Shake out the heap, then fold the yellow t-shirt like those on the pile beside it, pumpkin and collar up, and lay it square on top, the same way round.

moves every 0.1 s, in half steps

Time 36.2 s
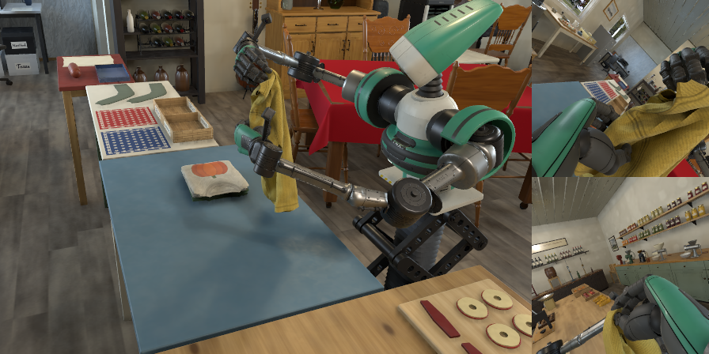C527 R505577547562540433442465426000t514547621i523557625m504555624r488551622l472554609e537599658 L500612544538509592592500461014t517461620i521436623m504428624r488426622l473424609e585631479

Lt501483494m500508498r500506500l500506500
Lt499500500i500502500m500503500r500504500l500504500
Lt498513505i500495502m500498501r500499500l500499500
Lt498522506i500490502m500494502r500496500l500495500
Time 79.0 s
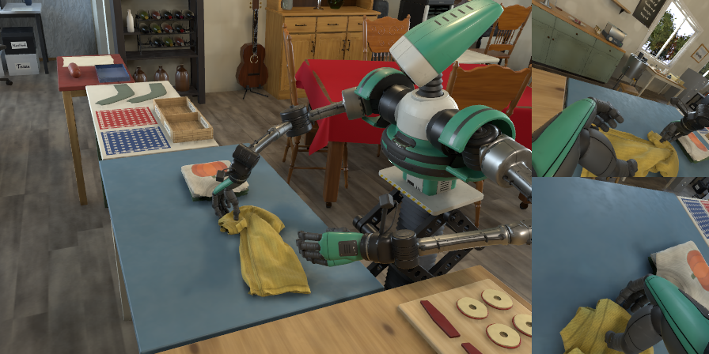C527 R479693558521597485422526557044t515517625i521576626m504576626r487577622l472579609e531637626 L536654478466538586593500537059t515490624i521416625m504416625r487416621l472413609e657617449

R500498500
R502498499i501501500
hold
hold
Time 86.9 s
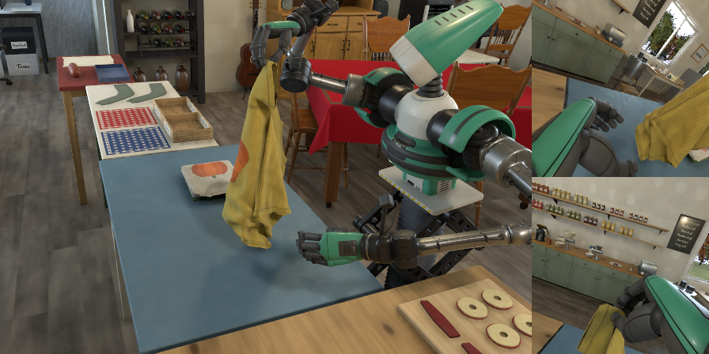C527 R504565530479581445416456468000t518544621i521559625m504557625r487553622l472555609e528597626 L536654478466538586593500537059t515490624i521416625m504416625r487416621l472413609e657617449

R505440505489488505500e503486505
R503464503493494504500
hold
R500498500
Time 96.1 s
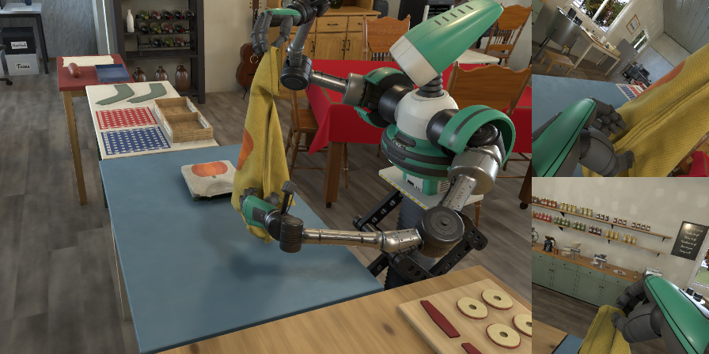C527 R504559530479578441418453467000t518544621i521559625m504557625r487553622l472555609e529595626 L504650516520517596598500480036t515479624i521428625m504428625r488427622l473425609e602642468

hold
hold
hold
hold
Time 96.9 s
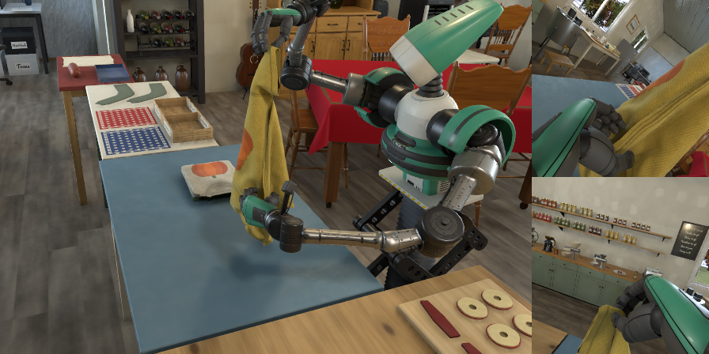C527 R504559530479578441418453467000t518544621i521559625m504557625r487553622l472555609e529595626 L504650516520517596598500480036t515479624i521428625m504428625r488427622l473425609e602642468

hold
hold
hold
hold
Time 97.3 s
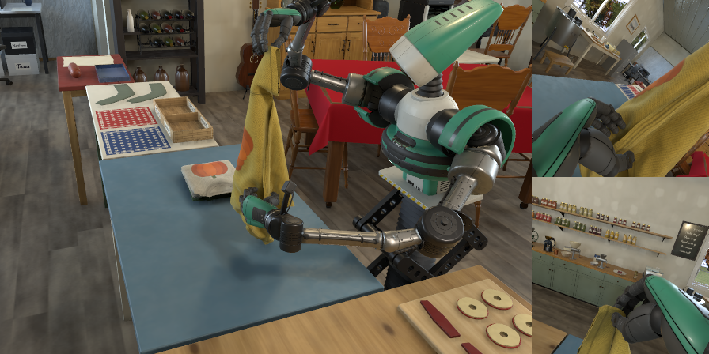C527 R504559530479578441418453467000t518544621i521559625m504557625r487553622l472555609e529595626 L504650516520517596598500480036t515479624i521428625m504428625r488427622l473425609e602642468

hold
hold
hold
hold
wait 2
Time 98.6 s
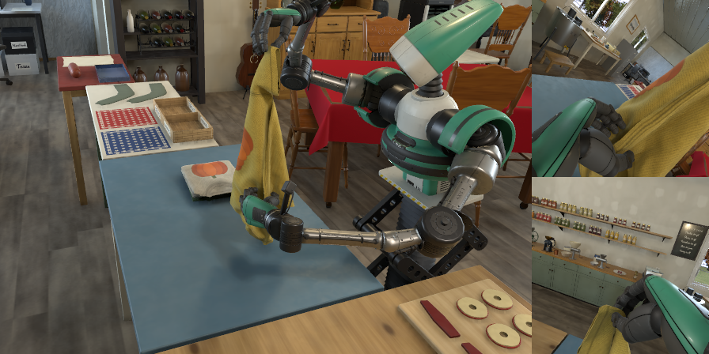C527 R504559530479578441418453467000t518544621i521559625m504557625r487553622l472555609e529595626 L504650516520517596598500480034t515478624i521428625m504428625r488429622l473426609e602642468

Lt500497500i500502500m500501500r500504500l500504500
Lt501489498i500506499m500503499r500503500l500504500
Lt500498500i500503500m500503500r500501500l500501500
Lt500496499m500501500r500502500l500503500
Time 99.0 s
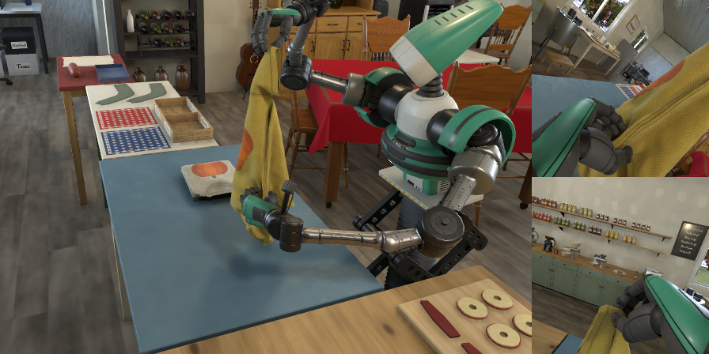C527 R504559530479578441418453467000t518544621i521559625m504557625r487553622l472555609e529595626 L504649517520517596598500480024t516471623i521433625m504431624r488433622l473431609e602642468

Lt500491498i500504500m500503500r500503500l500503500
Lt501484496i500507498m500504499
Li500507498m500504499l500502500
Lt501491497i500506498m500504499r500503500l500503500
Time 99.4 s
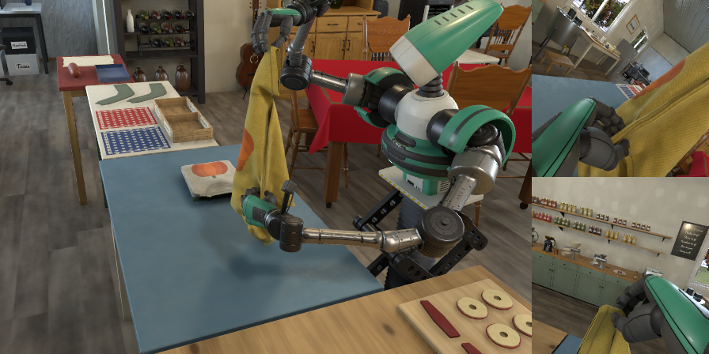C527 R504559530479578441418453467000t518544621i521559625m504557625r487553622l472555609e529595626 L504649517520517596598500480007t516459621i521439623m504435624r488436622l472434609e602642468

L501498502t500495499m500503500
Lt500495499i499504500m500503500r500503500l500503500
Lm500503500r500502500
L501500502t500495498i500505499m500503499r500503500l500502500
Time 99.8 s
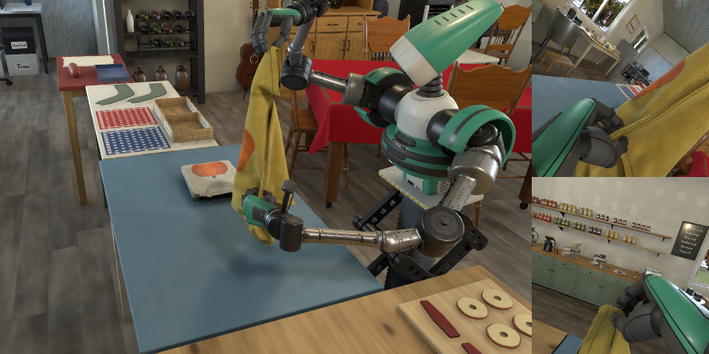C527 R504559530479578441418453467000t518544621i521559625m504557625r487553622l472555609e529595626 L504649517520517596598500480002t516456621i520440624m504438624r488439622l472437609e602642468

Lt501494497i500506498m500504499r500503500l500503500
L501498502t501493497
L501498502i500506498
L501498502t501492497
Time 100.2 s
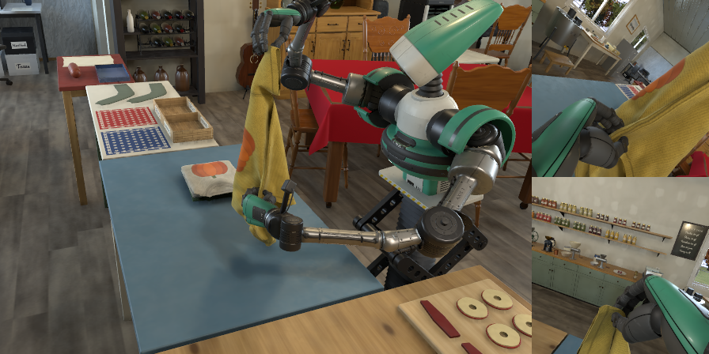C527 R504559530479578441418453467000t518544621i521559625m504557625r487553622l472555609e529595626 L504649517520517596598500480001t516456621i521441624m504440624r488442622l472440609e602642468

Li500507498r500501500l500501500
Lm500503499
hold
hold
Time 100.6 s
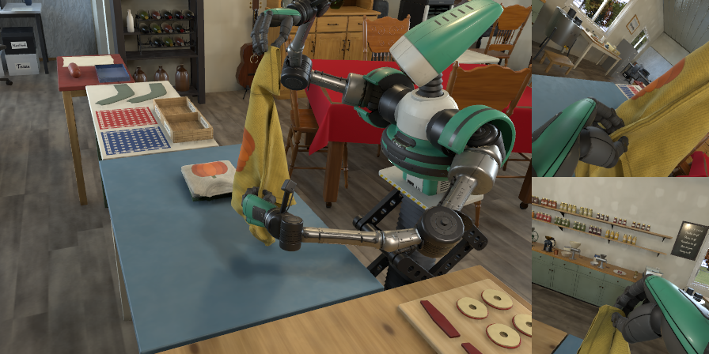C527 R504559530479578441418453467000t518544621i521559625m504557625r487553622l472555609e529595626 L504649517520517596598500480001t516456621i521441624m504440624r488443622l472441609e602642468

Lt501491497
hold
Li499508498r500501500l500501500
Lm500503499
Lt501491496m500504499
Lt501490496i500509497r500501500l500501500
hold
Lr500501500
Lm501504499l500501500
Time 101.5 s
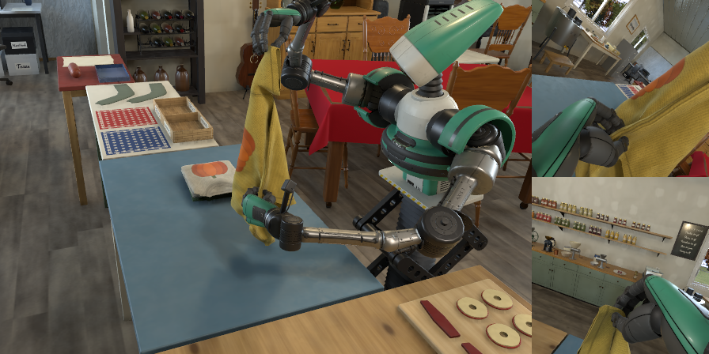C527 R504559530479578441418453467000t518544621i521559625m504557625r487553622l472555609e529595626 L504649517520517596598500480000t516456621i521441625m504441624r488444622l472442609e602642468

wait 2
Lt501489496r500501500
hold
Li499510497
Lm500504498
R502498506 L505494497496498501500l500501500
R504498515499498496500 L516484490492496502500t501488495m500505498
R505496526497498495500 L527474478486492504500
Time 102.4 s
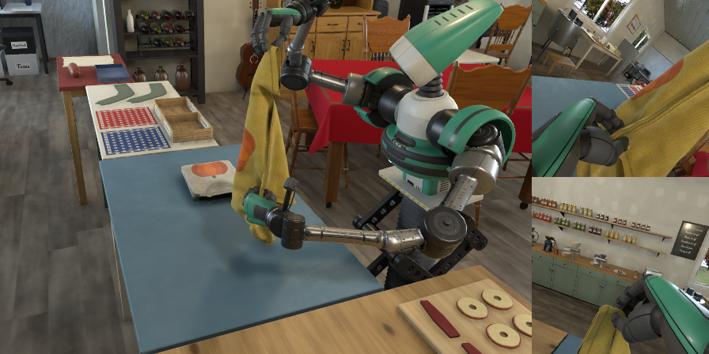C527 R504558532480578440418454467000t518544621i521559625m504557625r487552622l472555609e528595627 L506648516519520596598500481000t516456622i520441625m504441625r488445622l472444609e604642466

R507494535496498493500 L536466472480488503500
R506494540496498491500 L541460469476486504500r500501500
R507496542495496489500 L544458470476484504500
R507496542495496489500 L544456470476484504500
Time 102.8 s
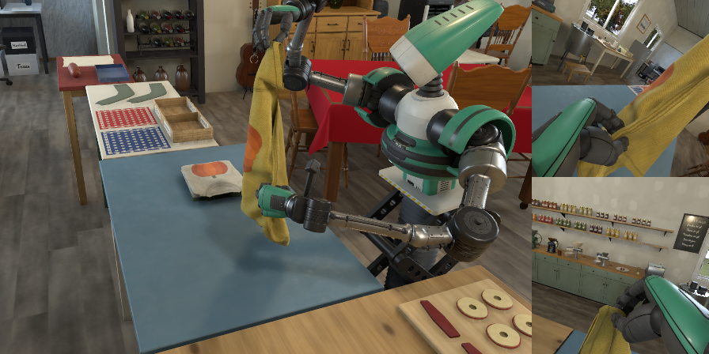C527 R506558539486577437416458467000t518544622i521559625m504557625r487552622l472555609e529598632 L513641510508535593600500491000t516456622i520441625m504442625r488446622l473444609e617635456

R507498542496496491500 L544456470476486502500i500511496
R506500540496498491500 L544452470476486502500
R508500539495498489500 L544452470476486504500
R510502539495496489500 L542450472476486504500
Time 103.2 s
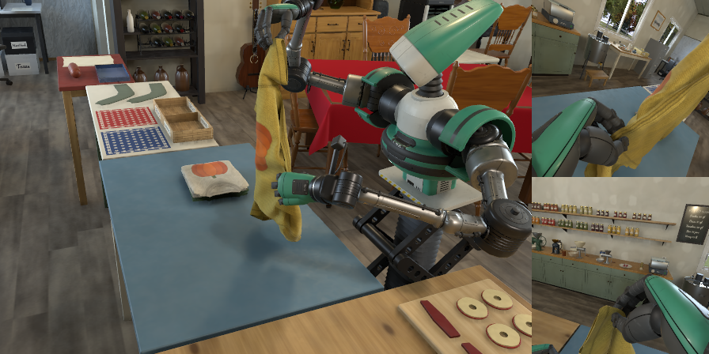C527 R507557547493575434414462467000t518544622i521559625m504557625r487552622l472555609e529600638 L522632504497550586600502502000t516456622i521441625m504442625r488446622l473444609e629626450

R508504537495496489500 L541450475476484504500
R509506535496496491500 L541448477476484502500
R509506535496496491500 L542446479476486502500
R511508534496498491500e508512531 L540444479476486504500
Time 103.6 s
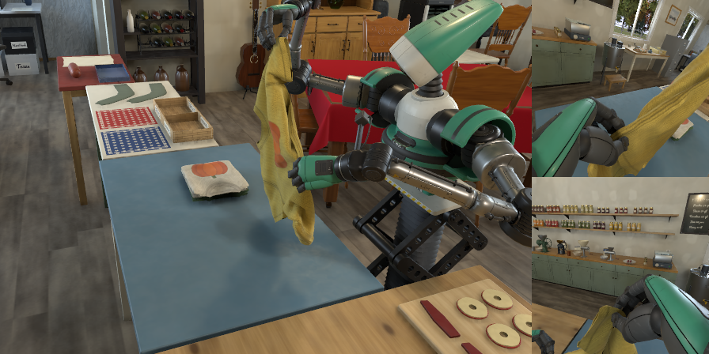C527 R509559554499573432412467466000t518544622i521559625m504557625r487552622l472555609e530604643 L529624499488562577599505512000t516456622i521441625m504442625r488446622l473444609e640618448

R511510532495498489500e508514531 L538444480474486505500
R512512530495496489500e510512529 L539442482474486503500
R511514528496496491500e509516527 L539442484476484502500
R511514526496496491500 L538438486476484504500
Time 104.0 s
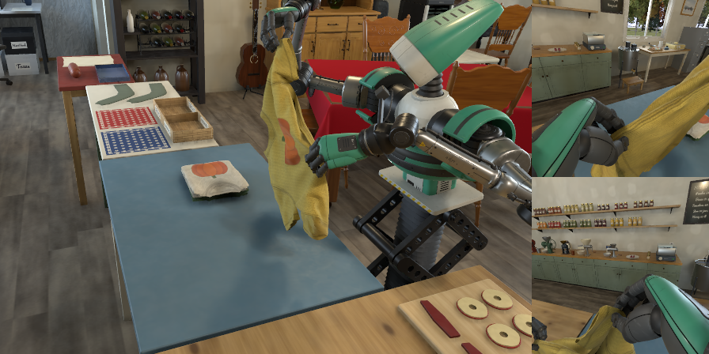C527 R512561560505571429411472465000t518544622i521559625m504557625r487552622l472555609e532607650 L536613494479575563597510521000t516456622i521441625m504442625r488446622l473444609e648612448

R513516526495496489500 L538440488476486504500
R514514523495496489500 L537438490476486502500
R513518519496498491500 L535438493476486502500
R513518519496498491500 L533438493476484504500
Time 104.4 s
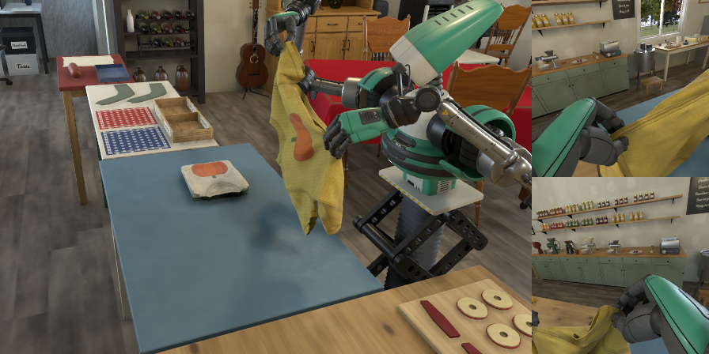C527 R514564565512567427410477464000t518544622i521559625m504557625r487552622l472555609e534611655 L544601491470583547594517529000t516456622i521441625m504442625r488446622l473444609e650608448

R515518517497496488500 L532440496476484504500e489476499
R514516515497496490500 L528444497478486502500e485478500
R511514512496498493500 L522454498482490501500
R508510508 L516468498488494501500
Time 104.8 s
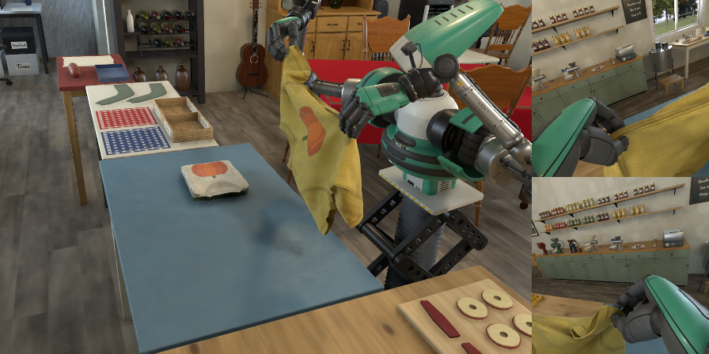C527 R518568568518564425409482463000t518544622i521559625m504557625r487552622l472555609e536615659 L550589489464589529590525536000t516456622i521441625m504442625r488446622l473444609e647604448

R503504503499498498500
R502500499
hold
hold
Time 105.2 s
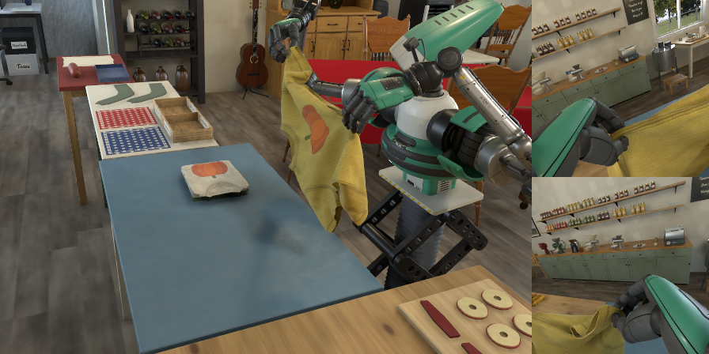C527 R518569568519563425409483462000t518544622i521559625m504557625r487552622l472555609e537615660 L551586489463589525589526536000t516456622i521441625m504442625r488446622l473444609e647603448

R486442495 L486440495
R478404493 L477404492
R493478498 L491480498
R511584503 L514584505
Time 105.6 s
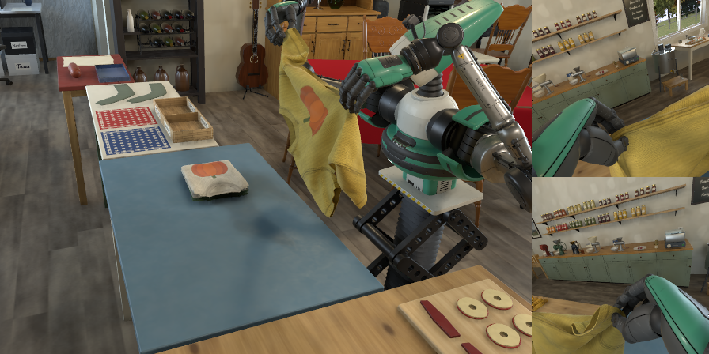C527 R516559568519564425409483462000t518544622i521559625m504557625r487552622l472555609e533609654 L548577488464590526589526536000t516456622i521441625m504442625r488446622l473444609e638600448

R509540504 L511538503
R493424498 L493424498
R493450498 L491450498e470474504
R506570500 L507570502
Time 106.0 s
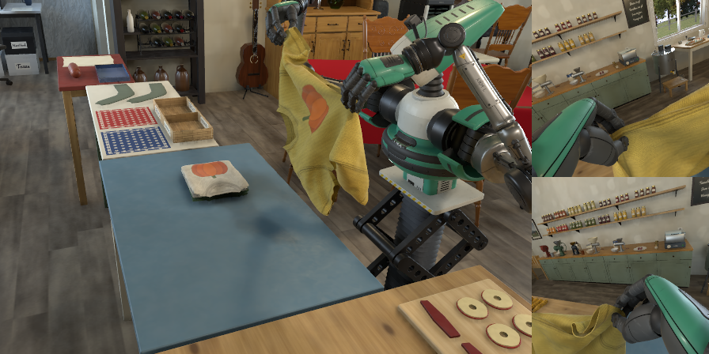C527 R516558568519563425409482462000t518544622i521559625m504557625r487552622l472555609e533608653 L549576488463589525589527536000t516456622i521441625m504442625r488446622l473444609e638599449

R507560504 L509560502
R496440499 L496440499
R493426498 L493426498
R508532500 L507532504
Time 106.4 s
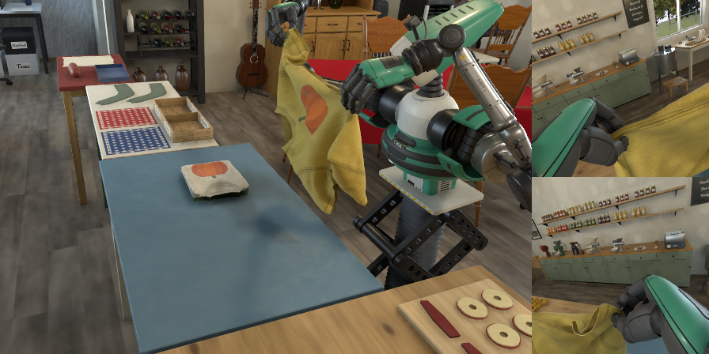C527 R516557568519563425409482462000t518544622i521559625m504557625r487552622l472555609e533608653 L549575488463589526589527536000t516456622i521441625m504442625r488446622l473444609e637599449

R518586506 L517586508
R517552508 L517552508
hold
R500500500
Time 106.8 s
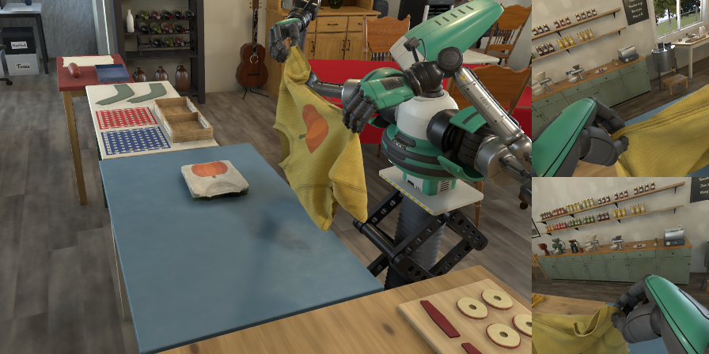C527 R519568569519563425409482463000t518544622i521559625m504557625r487552622l472555609e536616659 L551586489463589525589527536000t516456622i521441625m504442625r488446622l473444609e646604448

hold
hold
hold
hold
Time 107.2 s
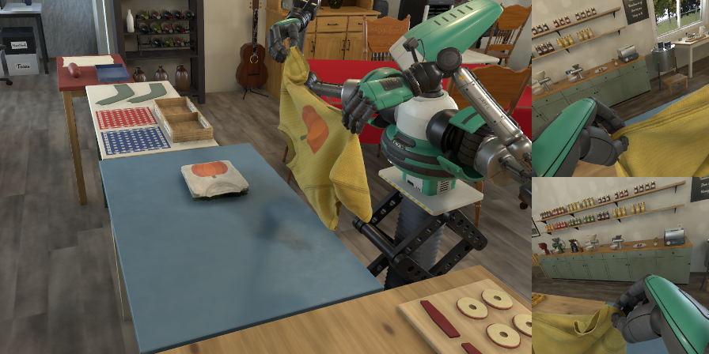C527 R518569569519563425409483462000t518544622i521559625m504557625r487552622l472555609e536616659 L551586489463589526589526536000t516456622i521441625m504442625r488446622l473444609e646604448

hold
hold
hold
hold
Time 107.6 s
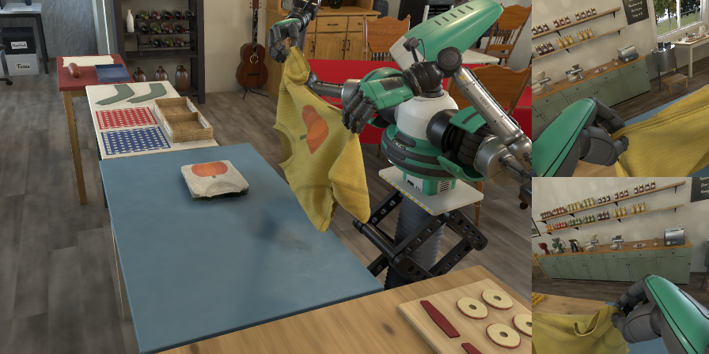C527 R518569569519563425409483462000t518544622i521559625m504557625r487552622l472555609e536616659 L551586489463589525589526536000t516456622i521441625m504442625r488446622l473444609e646604448

hold
hold
hold
hold
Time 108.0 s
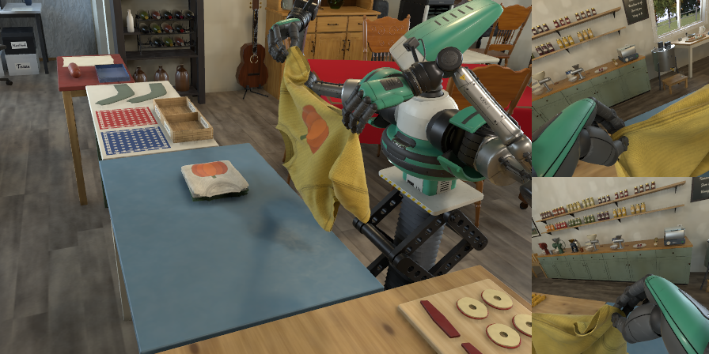C527 R518569569519563425409483462000t518544622i521559625m504557625r487552622l472555609e536616659 L551586489463589525589526536000t516456622i521441625m504442625r488446622l473444609e646604448

hold
hold
hold
hold
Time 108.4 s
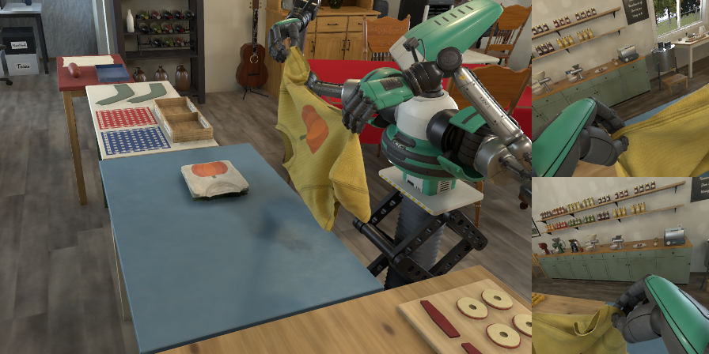C527 R518569569519563425409483462000t518544622i521559625m504557625r487552622l472555609e536616659 L551586489463589525589526536000t516456622i521441625m504442625r488446622l473444609e646604448

hold
hold
hold
hold
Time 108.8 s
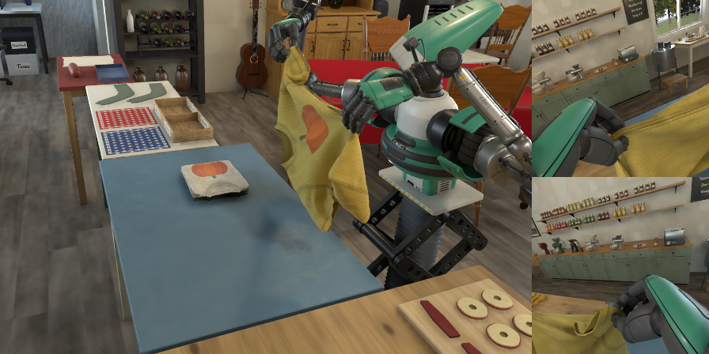C527 R518569569519563425409483462000t518544622i521559625m504557625r487552622l472555609e536616659 L551586489463589525589526536000t516456622i521441625m504442625r488446622l473444609e646604448

hold
hold
hold
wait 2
R498494501501502502500 L497514505504502499500
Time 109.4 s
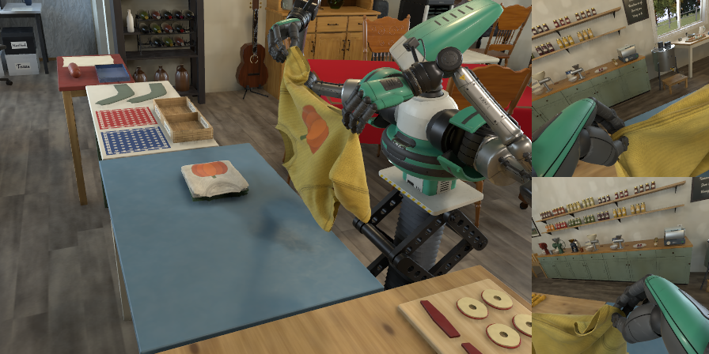C527 R518569569519563425409483462000t518544622i521559625m504557625r487552622l472555609e536616659 L551586489463589525589526536000t516456622i521441625m504442625r488446622l473444609e646604448

R496490499503502503500 L492528508510506499500
R495486497504502507500 L488544511518510497500
R493484496504502509500 L487550514522512498500
R493480496505504511500 L484556517524514498500
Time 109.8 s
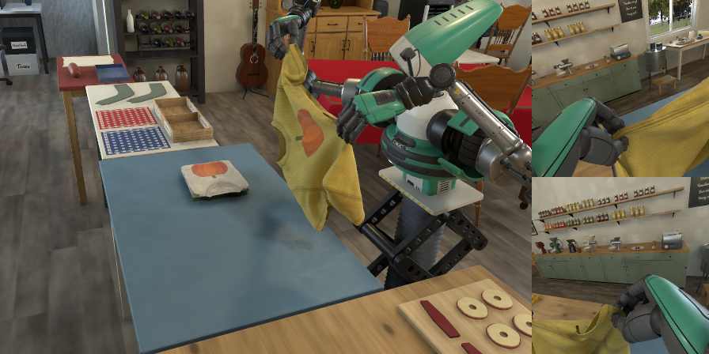C527 R517567568516565426409480463000t518544622i521559625m504557625r487552622l472555609e535613658 L549593491466587535591522534000t516456622i521441625m504442625r488446622l473444609e650607448

R493480496504504509500 L482558519524514498500
R494482493504504509500 L481560522524514498500
R495484489504502509500 L481558523524514498500
R495484489505502511500 L479556524526514497500
